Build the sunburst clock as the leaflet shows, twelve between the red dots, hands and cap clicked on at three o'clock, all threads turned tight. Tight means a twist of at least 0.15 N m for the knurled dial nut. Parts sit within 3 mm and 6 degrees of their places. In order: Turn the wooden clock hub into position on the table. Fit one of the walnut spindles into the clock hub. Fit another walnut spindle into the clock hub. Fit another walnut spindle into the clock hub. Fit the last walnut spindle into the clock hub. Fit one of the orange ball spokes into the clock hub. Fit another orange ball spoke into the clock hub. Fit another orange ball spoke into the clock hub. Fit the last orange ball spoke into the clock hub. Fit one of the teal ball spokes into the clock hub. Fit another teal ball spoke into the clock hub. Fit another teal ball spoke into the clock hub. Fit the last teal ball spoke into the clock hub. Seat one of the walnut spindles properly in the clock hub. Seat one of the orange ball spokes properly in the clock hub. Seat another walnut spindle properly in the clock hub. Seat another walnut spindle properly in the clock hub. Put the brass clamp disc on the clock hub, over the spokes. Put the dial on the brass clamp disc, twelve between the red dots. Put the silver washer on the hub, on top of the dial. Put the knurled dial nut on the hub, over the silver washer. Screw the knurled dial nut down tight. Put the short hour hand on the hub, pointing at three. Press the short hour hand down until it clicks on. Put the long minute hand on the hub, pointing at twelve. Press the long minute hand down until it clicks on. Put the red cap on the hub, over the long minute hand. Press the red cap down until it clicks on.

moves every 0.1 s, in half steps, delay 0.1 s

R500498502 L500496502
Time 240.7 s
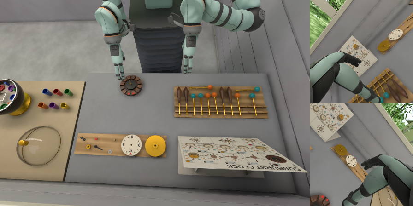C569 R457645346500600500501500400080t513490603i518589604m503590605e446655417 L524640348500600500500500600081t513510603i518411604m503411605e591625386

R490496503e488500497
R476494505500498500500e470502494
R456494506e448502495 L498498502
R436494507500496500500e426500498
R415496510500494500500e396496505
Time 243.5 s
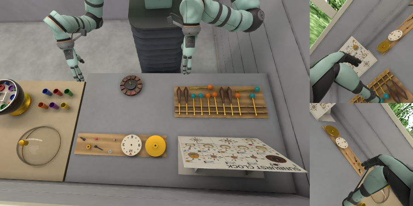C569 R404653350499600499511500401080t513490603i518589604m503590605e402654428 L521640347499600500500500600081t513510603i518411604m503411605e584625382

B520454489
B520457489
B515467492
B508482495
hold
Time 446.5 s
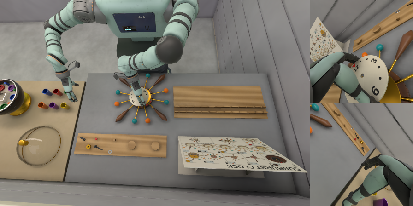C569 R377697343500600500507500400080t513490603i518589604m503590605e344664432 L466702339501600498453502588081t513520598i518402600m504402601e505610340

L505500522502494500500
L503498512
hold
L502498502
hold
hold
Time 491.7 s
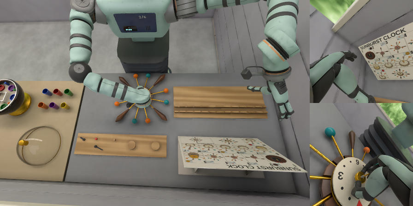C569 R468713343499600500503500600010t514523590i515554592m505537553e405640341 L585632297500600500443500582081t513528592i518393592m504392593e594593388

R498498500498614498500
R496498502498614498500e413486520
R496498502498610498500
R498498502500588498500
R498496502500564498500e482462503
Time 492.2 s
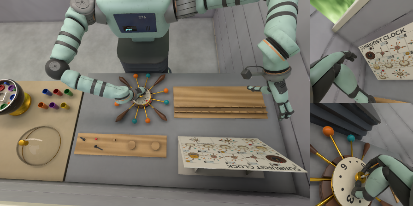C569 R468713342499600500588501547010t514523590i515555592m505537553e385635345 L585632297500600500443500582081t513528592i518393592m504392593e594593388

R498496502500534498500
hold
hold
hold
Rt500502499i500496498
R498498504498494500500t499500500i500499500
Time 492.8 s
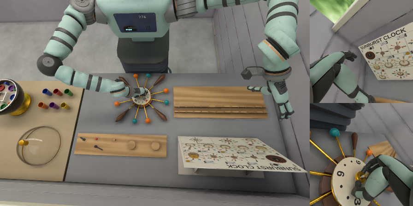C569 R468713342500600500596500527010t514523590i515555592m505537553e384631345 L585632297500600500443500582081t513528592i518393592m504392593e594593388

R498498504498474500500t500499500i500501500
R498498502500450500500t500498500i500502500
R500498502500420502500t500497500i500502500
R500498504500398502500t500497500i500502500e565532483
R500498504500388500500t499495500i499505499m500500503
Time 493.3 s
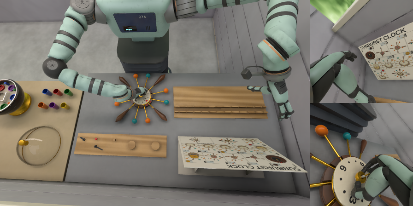C569 R467713342499600500573501568014t514520590i514558592m505537553e391639343 L585632297500600500443500582081t513528592i518393592m504392593e594593388

R500496504500386500500m500500505
R498496504500386502500t500498500i500503499m500499506e599498485
R498498504498386502500m500500505
R498498502498384502500m500500504
R496498502498384502500
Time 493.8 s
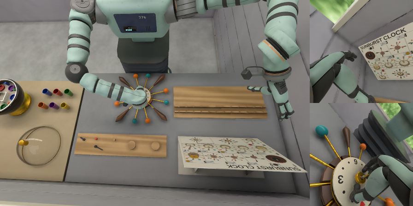C569 R468713343501600500474500597020t514517590i514562591m505536560e415641341 L585632297500600500443500582081t513528592i518393592m504392593e594593388

R496498502498386502500m500500502e566490505
R496496502498386502500
R496496502498386502500
R496498502498386500500
R498498500498386500500
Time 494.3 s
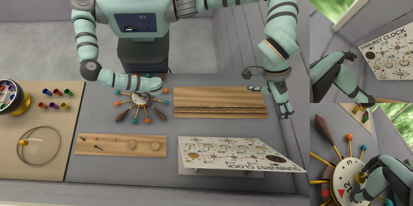C569 R467713343500600501402500522020t514517590i514562591m505536562e425640342 L585632297500600500443500582081t513528592i518393592m504392593e594593388

R498498500498388500500
R498498502498388500500
R498498502498392500500e435560509
R498498502498412500500
R496496502498436500500t500503500i500498500
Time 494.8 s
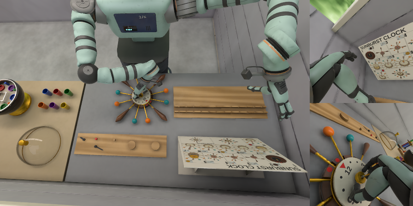C569 R467713343500600500433500426020t514517590i514562591m505536562e413651343 L585632297500600500443500582081t513528592i518393592m504392593e594593388

R498496502500466500500t500505500i500495500
R498498502500490500500
Ri500495500
Ri500495500
Rt500497500i500497500
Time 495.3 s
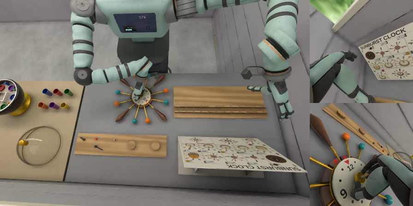C569 R467713343500600500451500413013t514521590i514557591m505536562e409655345 L585632297500600500443500582081t513528592i518393592m504392593e594593388

R498498502t500499499i500499499
Rt500502499i500498499m500500498
R500498504500504500500t501505499i501496498m500500497
R500498504500524500500
R500498504500550498500t501505499i501494498m500500497
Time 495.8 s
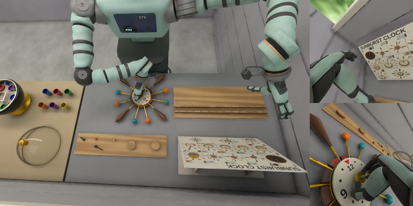C569 R467713343500600500447500415011t514522590i515555591m505537560e411653344 L585632297500600500443500582081t513528592i518393592m504392593e594593388

R500498504500580500500m500500497
R500498502500604500500t500505499i501493498
R500496502500614500500m500500497e552460497
R500496502500616500500
R500496502500616500500m500500497
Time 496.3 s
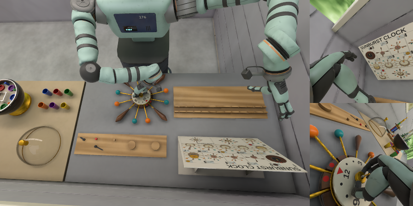C569 R467713343500600500401500485010t514523590i515555591m505537556e425641342 L585632297500600500443500582081t513528592i518393592m504392593e594593388

R500496502500614500500
R498498500500614498500
R498498500500616498500m500501499
R498498500500616500500
R498498500500614500500
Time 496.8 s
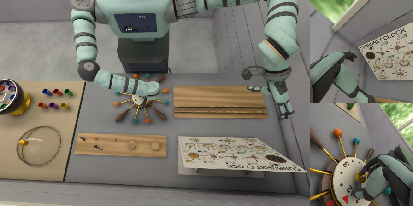C569 R468713343500600500442500581010t514523590i515555592m505537553e418640341 L585632297500600500443500582081t513528592i518393592m504392593e594593388

R498498500500614500500
R498498500500614498500
R496498500500616498500e405502511
R496498500500616498500
R496498502500614498500
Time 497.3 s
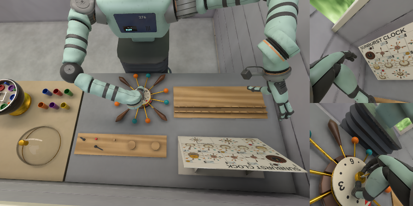C569 R468713343499600500545501589010t514523590i515555592m505538553e395640343 L585632297500600500443500582081t513528592i518393592m504392593e594593388

R496498502500610498500e427474516
R496498502500590498500
R498496502500564498500
R498496502500534498500
R498496504
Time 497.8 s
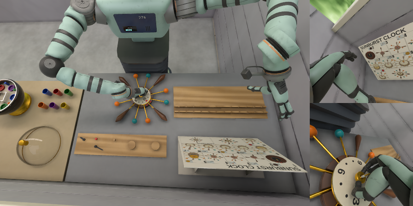C569 R468713342500600500596500529010t514523590i515555592m505538553e384632345 L585632297500600500443500582081t513528592i518393592m504392593e594593388

hold
R498496504498500500500
hold
hold
Rt501503499i501495498
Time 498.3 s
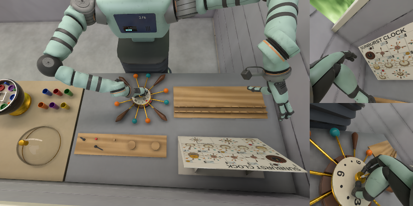C569 R468713342500600500596500527010t514523590i515555592m505538553e384632345 L585632297500600500443500582081t513528592i518393592m504392593e594593388

R498498502500494500500t500501499i500498499
R498498502500474500500t500499500i500501500
R498498504500450500500t500498500
R498498504500420500500t499497500i500502500
R500498502500398500500t499497500i500502500e565532485
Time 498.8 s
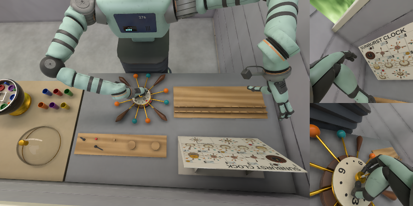C569 R467714343500600500585501552013t514522590i514557592m505538553e387639344 L585632297500600500443500582081t513528592i518393592m504392593e594593388

R500498502500388500500t499495500i499505499m500500501
R500496504500386500500t500497500m500499505
R500498504500386502500m500499506e599500487
R498498504498386502500i500501500m500499506
R496496504498384502500m500500505
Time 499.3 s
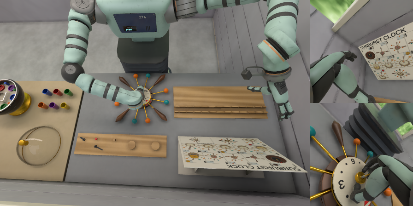C569 R468714343501600501496499600019t513517590i514562591m505536558e411641341 L585632297500600500443500582081t513528592i518393592m504392593e594593388

R496496502498384502500
R496498502498386502500e564490503
R496498502496386500500
R496498500496386500500
R498496500498386502500
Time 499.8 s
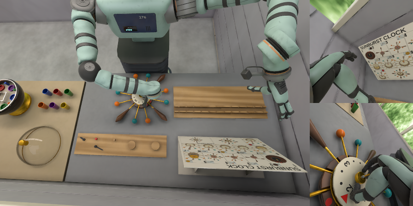C569 R467714343501600501409501542019t513517590i514562591m505537562e425640342 L585632297500600500443500582081t513528592i518393592m504392593e594593388

R498496502498386502500
R498498502498388500500
R498498502498388500500
R496498502500390500500e435562511
R496498502500412500500
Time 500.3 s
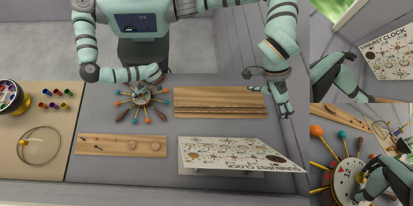C569 R467713343500600500421500439019t513517590i514562591m505537562e416648343 L585632297500600500443500582081t513528592i518393592m504392593e594593388

R496498502498438500500t501503500i500497500
R498498502498466500500t501505500i500495500
hold
Ri501495500
Ri500495500
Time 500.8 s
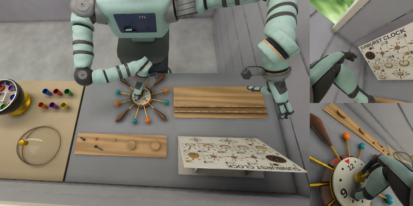C569 R467713343500600500451500413014t514521590i514558591m505537562e408656345 L585632297500600500443500582081t513528592i518393592m504392593e594593388

Rt500498500i500499500
Rt500499499i500499499
Rt500502499i500497498m500500498
R500496502500504500500t500504499i501495498m500500497
R500496502500524500500
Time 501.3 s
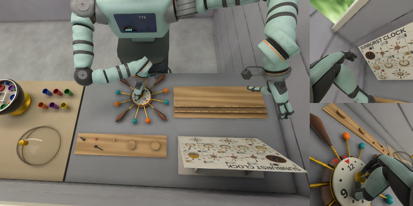C569 R467714343500600500450500413012t514521590i515555591m506537561e409655345 L585632297500600500443500582081t513528592i518393592m504392593e594593388

R500498502500550500500t501505499i501493498m500500497
R500498504500580500500t501506498m500500497
R500496504500604500500e563448491
R500496502500614500500m500500497
R500496502500614500500
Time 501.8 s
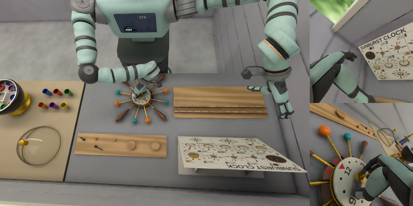C569 R467714343500600500407500464010t514523590i515555591m506537557e423643342 L585632297500600500443500582081t513528592i518393592m504392593e594593388

R498496502500614500500m500500498
R498496502500616498500
R498498500500616498500m500501498
R498498500500614500500
R498498500500616500500
